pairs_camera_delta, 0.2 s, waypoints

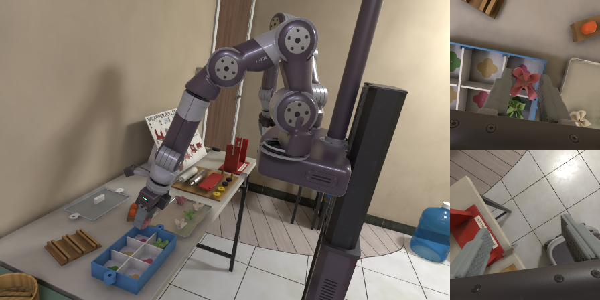R 226 -69 1366, 18 77 61, 73 31 -61, 94. L -240 204 835, -42 82 38, 31 -27 91, 37. Base. Camera 575, 13 -94 -32

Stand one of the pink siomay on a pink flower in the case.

R: position x=+0 y=+0 z=+0 | L: position x=+1 y=+5 z=-2 rotation rx=-0.4 ry=+0.5 rz=+0.4 grip=-3
